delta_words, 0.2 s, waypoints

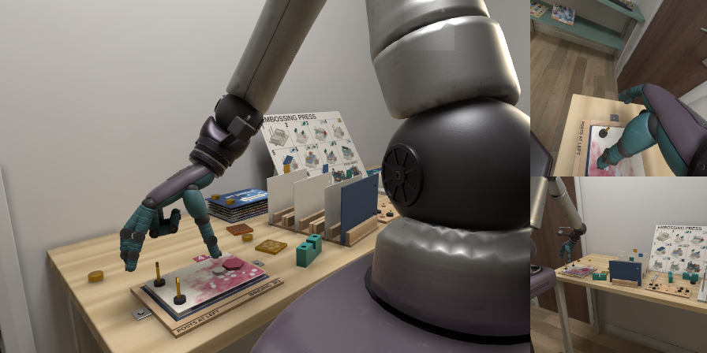R -136 210 451, 3 98 -22, -94 -5 -35, 96, tips 15 -12 123, 23 106 124, 6 106 125, -9 40 66, -22 39 59. Base. Camera 298, -1 21 98, 100 3 0

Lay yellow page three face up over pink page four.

R right 10 up 12 away 29 tipaway 1 ccw 9 tipright 3 close 26t500517501i500481501m500484500r500500499l500500500
